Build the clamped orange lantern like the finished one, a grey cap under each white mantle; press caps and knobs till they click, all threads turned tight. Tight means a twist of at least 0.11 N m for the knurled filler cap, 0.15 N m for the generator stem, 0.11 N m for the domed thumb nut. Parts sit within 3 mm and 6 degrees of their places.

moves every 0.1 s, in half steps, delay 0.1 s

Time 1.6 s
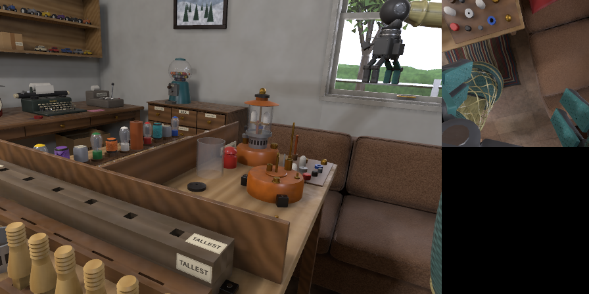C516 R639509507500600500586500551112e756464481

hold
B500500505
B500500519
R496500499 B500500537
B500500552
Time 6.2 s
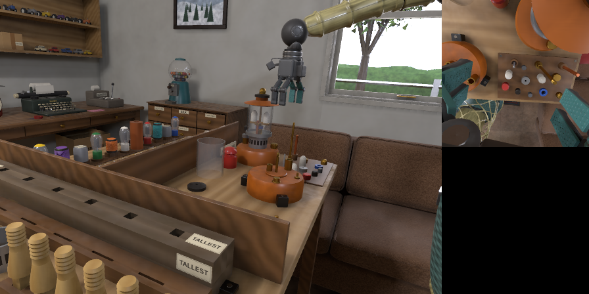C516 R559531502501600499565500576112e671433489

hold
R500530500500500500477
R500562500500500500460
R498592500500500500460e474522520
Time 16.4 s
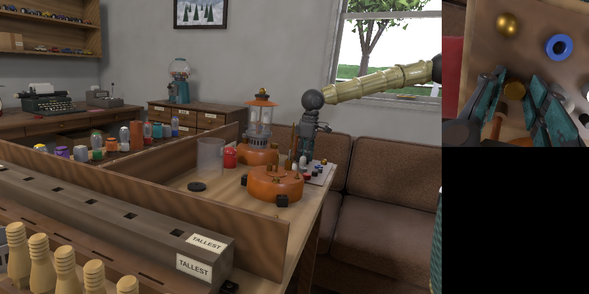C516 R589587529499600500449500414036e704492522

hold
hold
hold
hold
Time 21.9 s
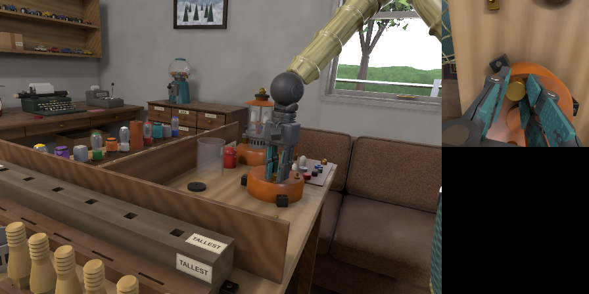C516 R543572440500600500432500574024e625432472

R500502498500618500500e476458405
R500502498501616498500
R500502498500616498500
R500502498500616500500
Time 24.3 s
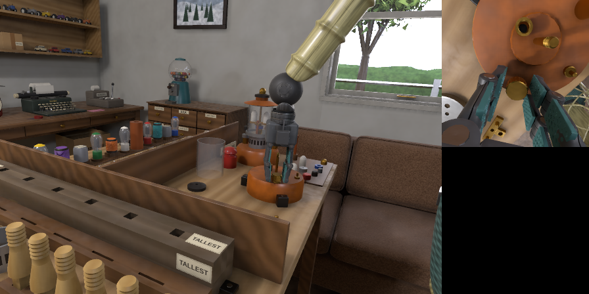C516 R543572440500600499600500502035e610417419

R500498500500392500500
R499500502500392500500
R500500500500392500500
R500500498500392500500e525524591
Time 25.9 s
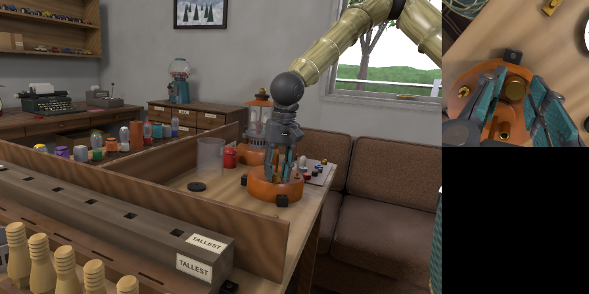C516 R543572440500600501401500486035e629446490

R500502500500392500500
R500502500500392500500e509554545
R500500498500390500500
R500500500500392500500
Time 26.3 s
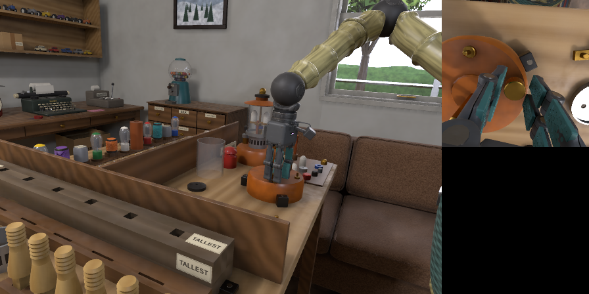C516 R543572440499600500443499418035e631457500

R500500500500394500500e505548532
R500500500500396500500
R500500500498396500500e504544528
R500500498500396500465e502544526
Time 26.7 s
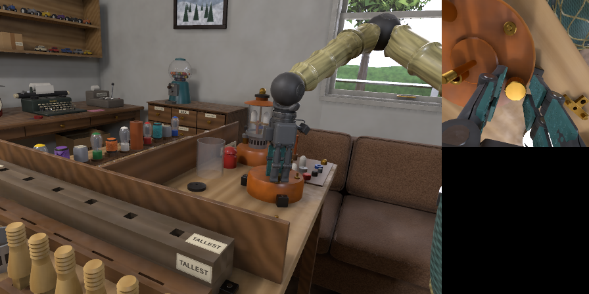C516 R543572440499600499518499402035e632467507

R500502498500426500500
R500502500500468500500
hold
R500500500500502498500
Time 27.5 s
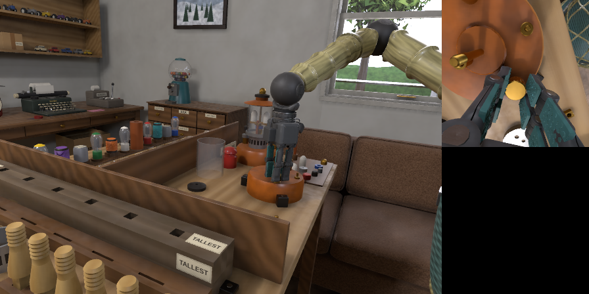C516 R543572440499600499526499404025e632471509

R500500500500606500500e496460474
R500500500500606500500
R500500500500608500500e493458469
R500500498500610498500
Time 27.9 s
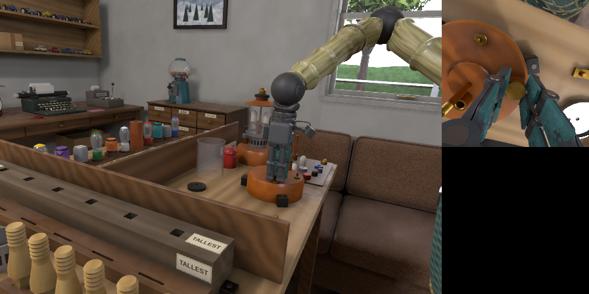C516 R543572440499600500450499414025e632462504

R500500498500610500500e491452461
R500500498500610500500
R500500498500610500500e489450453
R500500498500610500500
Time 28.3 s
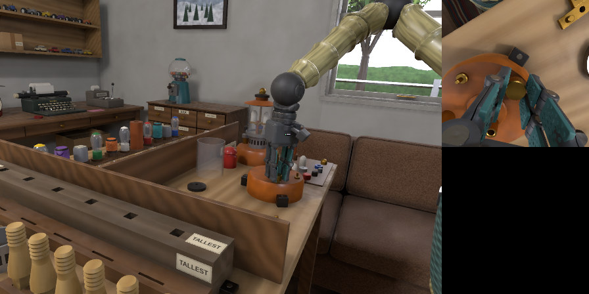C516 R543572440499600500402499479025e630452496

R500500498500612500500
R498500499500612498500e483446438
R498500499500610498500
R498500499500610500500e482450430
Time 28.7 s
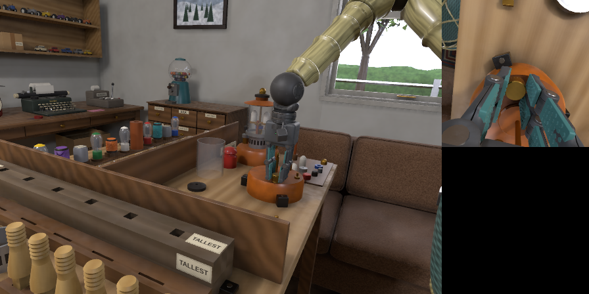C516 R543572440500600500418500558025e627440484

R498500499501610498500
R498500499500610498500
R498500499500612500500e478456415
R498500499500612500500
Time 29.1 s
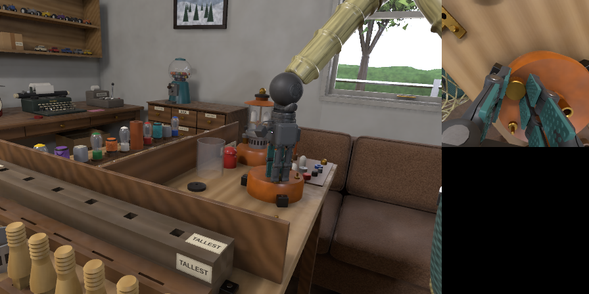C516 R543572440501600500487500599025e624429468

R498500499500610500500
R498500499500610498500e475470409
R498500499500610498500
R498500499500610500500e473478412
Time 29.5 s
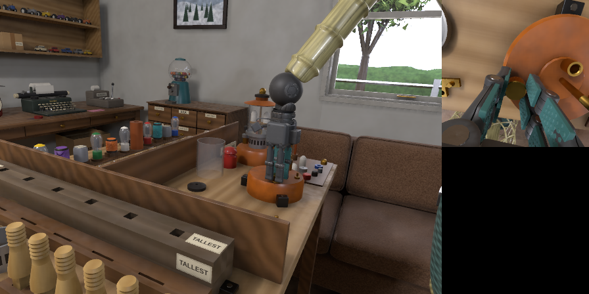C516 R543572440501600499565500576025e619422449

R498500499502610500500
R498500499502610500500
R498500499502610500500e476492413
R498500499500612500500
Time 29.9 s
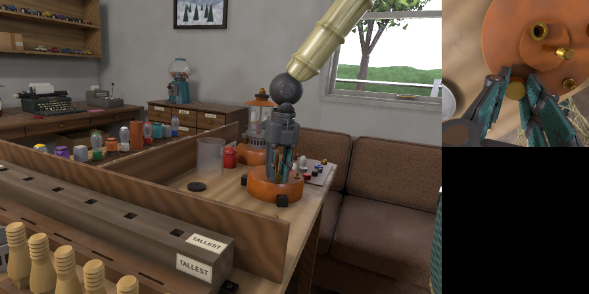C516 R543572440500600498600500504025e613417429

R498500499500608500500
R498500499501602498500e479502435
R498500499501588498500e492502473
R498500500500552500500
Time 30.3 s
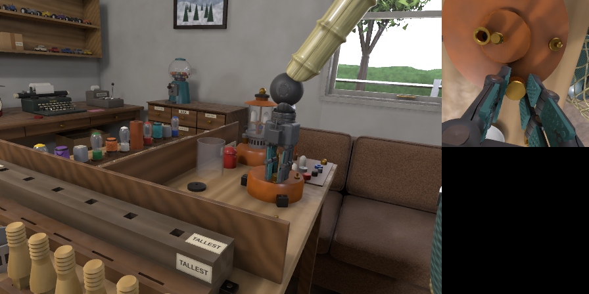C516 R543572440500600499573499432025e609417414

hold
hold
R498500499500498500511
hold
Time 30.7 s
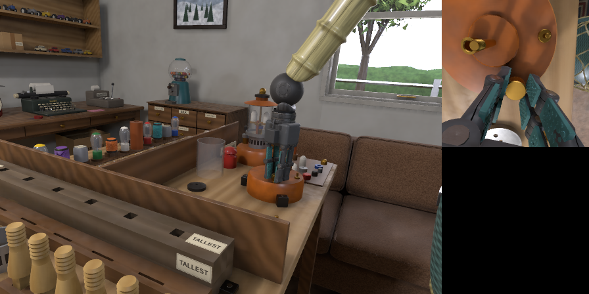C516 R543572440500600499562499422025e609417413

hold
hold
R502500500
R502500500500472500500
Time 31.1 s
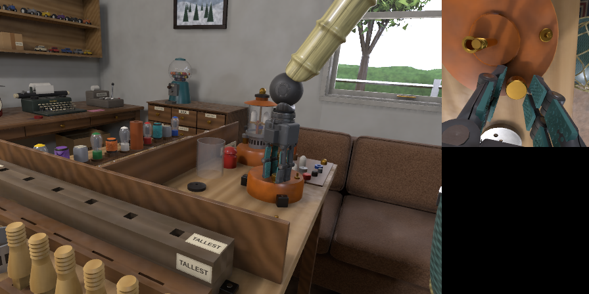C516 R543572440500600499563499422036e609417412

R500500500500426500500e519498565
R500500500500398500500
R500500502500390500500
R500500498500388500500e526510593
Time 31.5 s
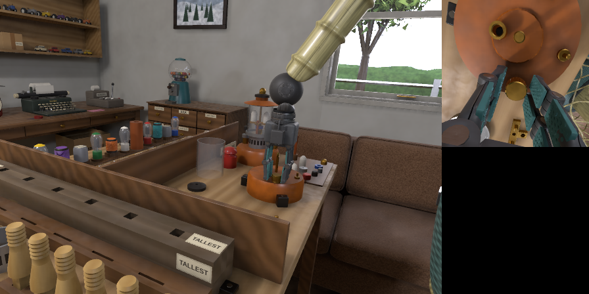C516 R543572440500600499594499467036e612417423

R500500498500390500500
R500500500500392500500
R500500500500390500500e524524593
R500500498500390500500
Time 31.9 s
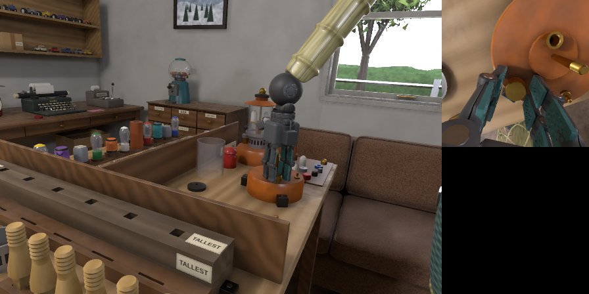C516 R543572440501600499588500548036e617420442

R500500500500390500500
R502500500500390500500e524540593
R500500498500390500500
R500502500500392500500
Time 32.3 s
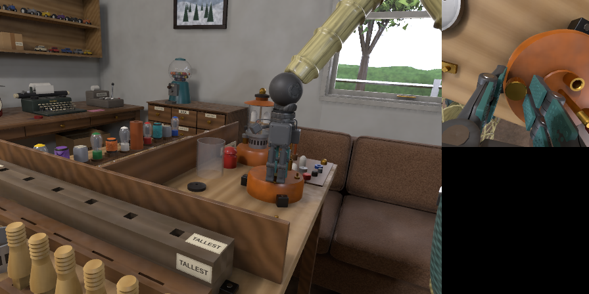C516 R543572440501600500524500597036e622427462

R500500500500392500500e517552582
R500500498500390500500
R500500500500388500500e515558574
R500500500500390500500
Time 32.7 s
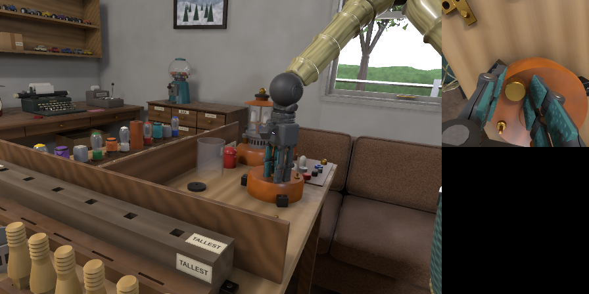C516 R543572440500600500445500583036e626438480

R500500500500390500500e514556560
R502500500500390500500
R502502500500390500500e510554551
R500500498500390500500
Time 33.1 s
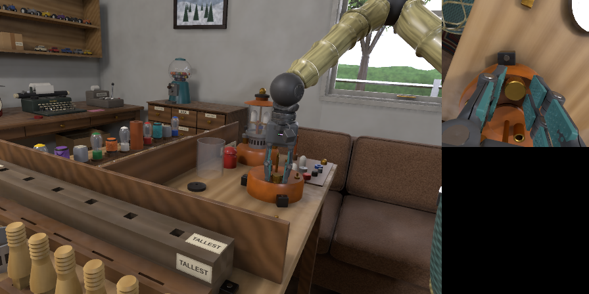C516 R543572440500600500401500516036e629449493

R500500498500390500500e508552543
R500500498500390500500
R500500500500392500500e508548535
R500500500500394500500
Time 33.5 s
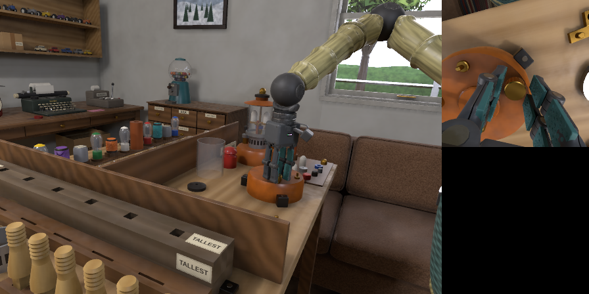C516 R543572440499600500421499438036e631460502

R500502500500396500500e505544530
R500500500500396500500
R500500500500394500500e504542524
R500500500500394500500
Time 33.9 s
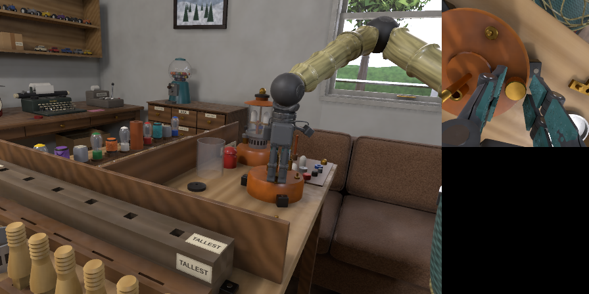C516 R543572440499600499488499401036e632469508

R500500498500394500500e501540520
R500500498500408500464
R500502500500448500500
R500500500500484500500
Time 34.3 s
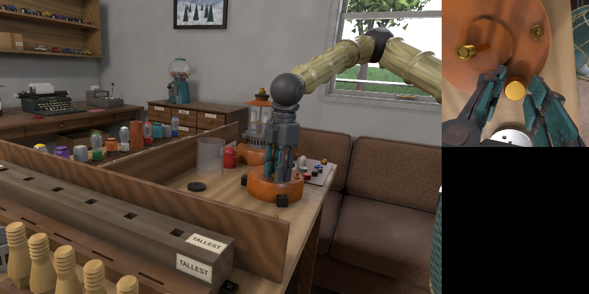C516 R543572440499600499555499417031e632477513

hold
R500500500500512500500
R500500500500552500500e501486494
R500500500500588500500
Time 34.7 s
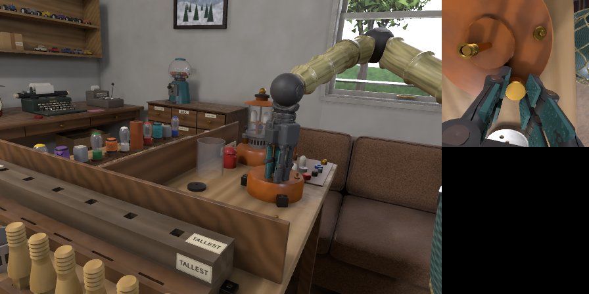C516 R543572440499600499551499414024e632477513

R500500500500602500500e498468482
R500500500500604500500
R500500500500604500500e497464478
R500500498500602500500
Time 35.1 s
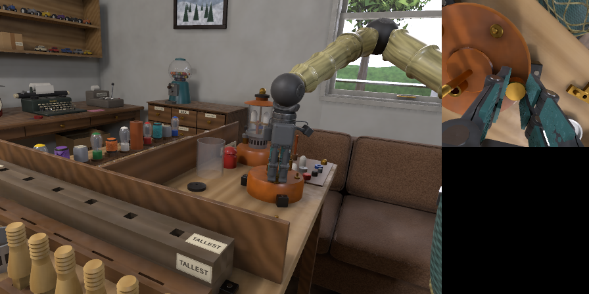C516 R543572440499600500478499402024e632471509

R500500498500604500500e496460474
R500500498500606500500
R500500500500608500500e495456468
R500500498500608500500
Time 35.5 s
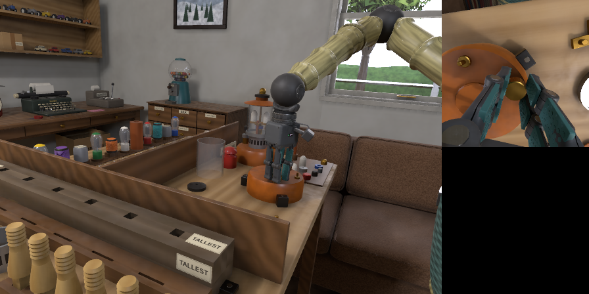C516 R543572440499600500416499446024e631462503

R500500498500610500500e491454463
R500500498500608500500
R500500498500610500500e489450455
R500500498500612500500
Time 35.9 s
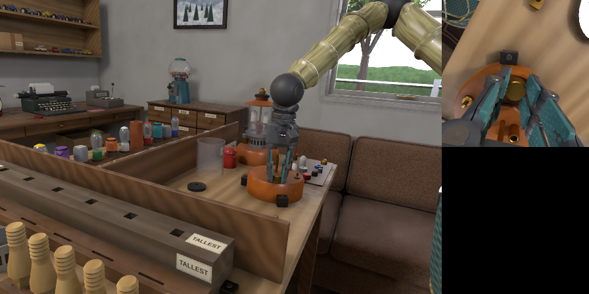C516 R543572440500600501403500525024e629452495

R500500498500612500500e489446443
R498500499500614500500
R498500499500614500500e484446432
R498500499500614500500
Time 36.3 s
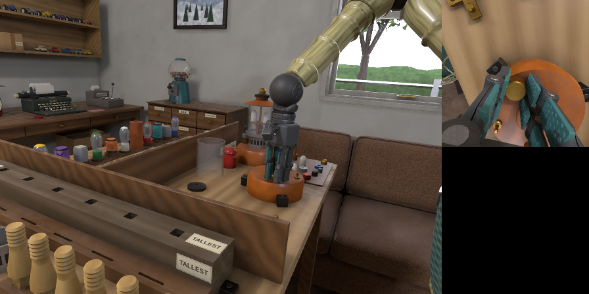C516 R543573440501600500455500589024e627440483

R498500499500614500500e481448420
R498500499500614500500
R498500499500612500500e477456413
R498500499500614500500
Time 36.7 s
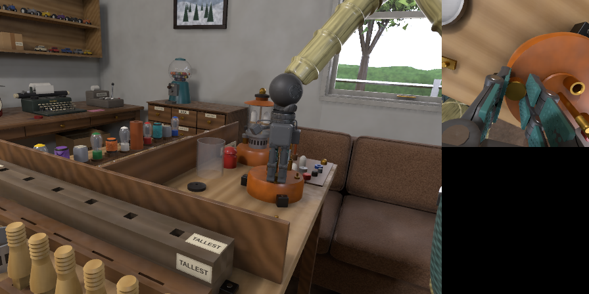C516 R543573440501600499537500593024e623429466

R498500499500614500500e477464409
R498500499500614498500
R498500499500612498500
R500500498500614500500e474478406
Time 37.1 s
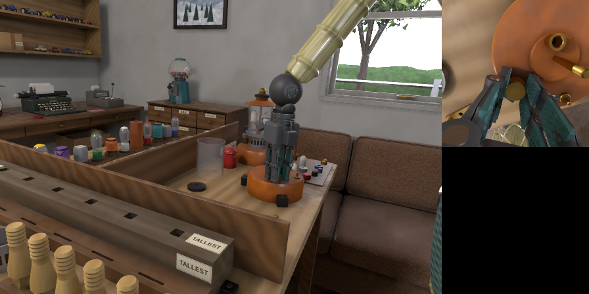C516 R543573440501600498594500533024e618421447

R500500498502614500500
R498500499501612498500e472490406
R498500499502610500500
R498500499500602498500
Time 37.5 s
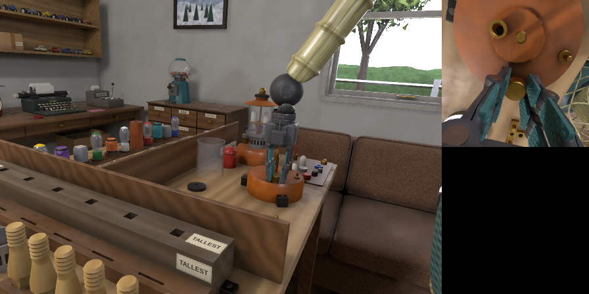C516 R543573440500600498587499451024e613417427

R498500499500594498500e478500433
R498500499500590498500e487502460
R498500499500590498500e497500488
R498500499500576500500e499500496
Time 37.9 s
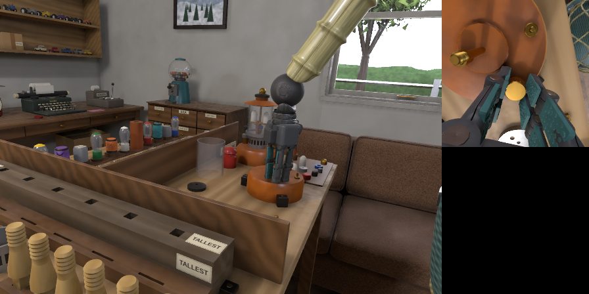C516 R543573440499600499534499406024e609417413

R498500499500540500500
R498500499500512500500
hold
hold
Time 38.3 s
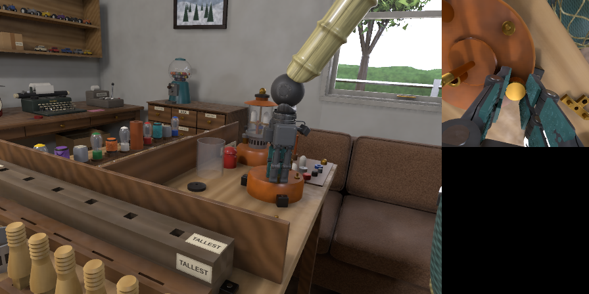C516 R543573440499600499507499400024e608417412

R498500499500498500511
hold
hold
hold
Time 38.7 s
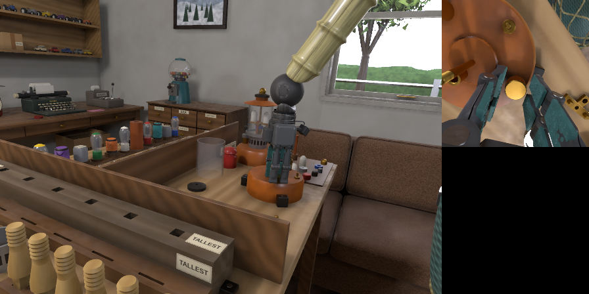C516 R543573440499600499507499400036e608417412

R502498500500484500500
R502500500500446500500e516498550
R500500500500412500500
R500500500500400500500
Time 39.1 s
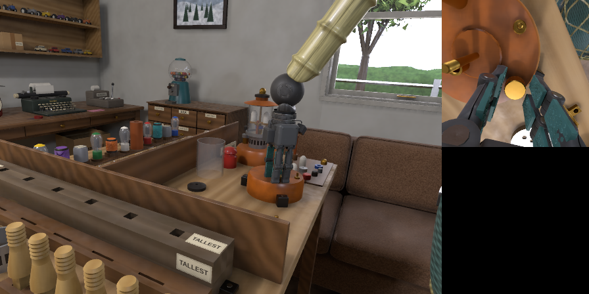C516 R543573440499600499534499406036e610417416

R500500500500398500500e524506585
R500500498500398498500
R499500502500416500465e520512575
R500500500500454500500
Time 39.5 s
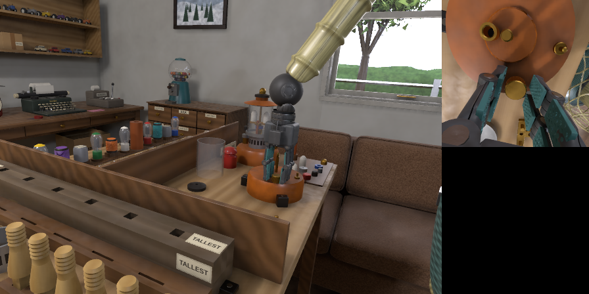C516 R543573440500600499589499454036e615418434

hold
hold
R498500499500514500500
R500500498500544500500
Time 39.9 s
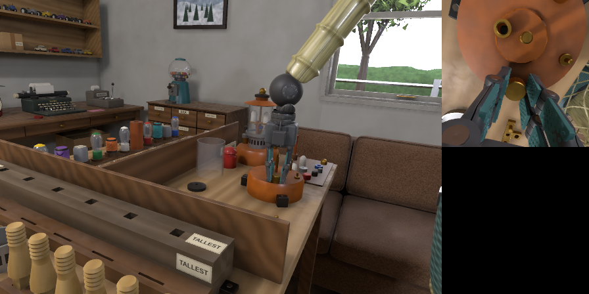C516 R543573440500600499594499465025e616419439

R500500498500568500500
R500500498500580500500e483492438
R498500499500570500500
R498498499500540500500
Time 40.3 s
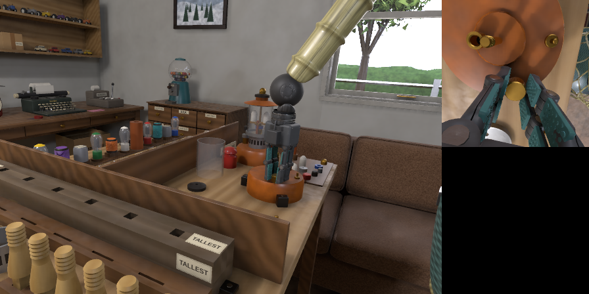C516 R543573440500600499567499426025e613418429

hold
R500498500500506500500
hold
R500498500500504500511
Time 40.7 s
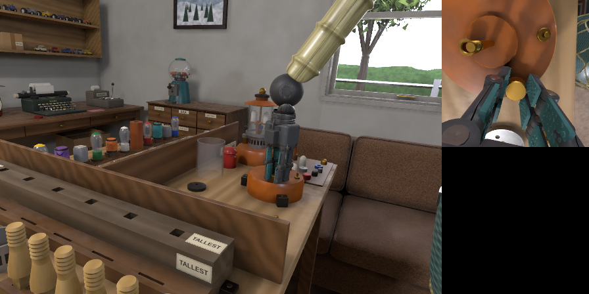C516 R543573440500600499560499420025e612417425

hold
hold
hold
hold
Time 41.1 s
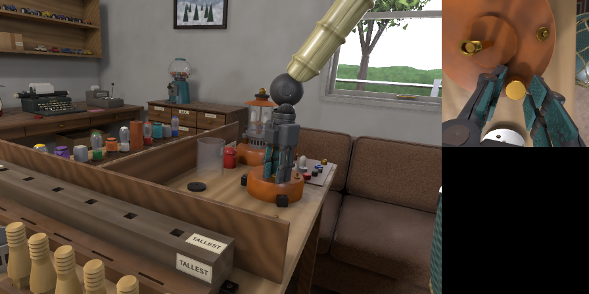C516 R543573440500600499559499419036e612417425

hold
R500472498500496500500
R500442500500488500500
R506418509500474500500e571470520
R516414523500458500500
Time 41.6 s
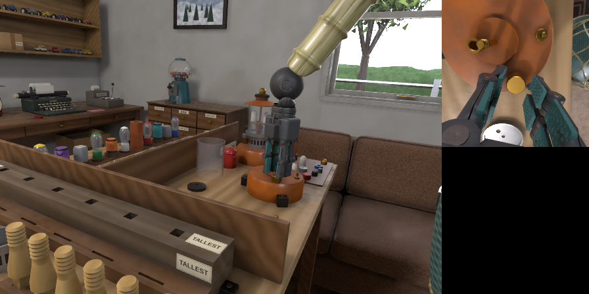C516 R543567440500600499562499421036e617415424

R531426554500440500500
R549446579500428500500
R560470599500418498500e602512630
R567492610500410498500
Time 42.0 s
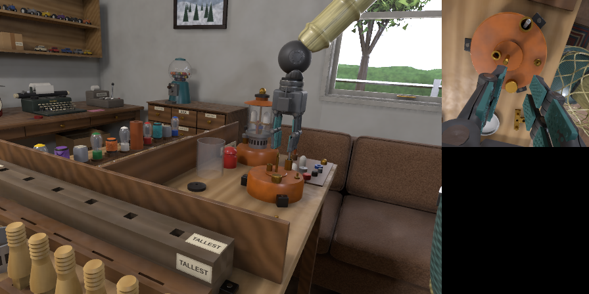C516 R549551450499600499588500453036e637411439

R567514612500404498500
R566528608500402500503e592560637
R564542604502400500500e587572634
R563554602502402500500e580580621
